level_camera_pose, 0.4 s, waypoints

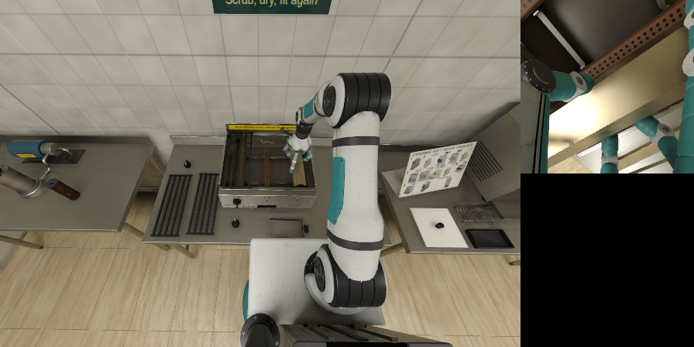R 185 781 612, 1 100 0, 100 -1 -1, 56, tips 0 -33 145, 97 -35 141, 19 32 145, -20 32 145, -95 -34 142. Base. Camera 1044, 0 84 54, 100 0 0
R546695403501600500600499499056t500500500i500500500m500500500r500500500l500500500 B500500500

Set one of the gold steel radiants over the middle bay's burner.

R519703412500600500600500499040t500536477i496505503m503464485r497464486l504505503
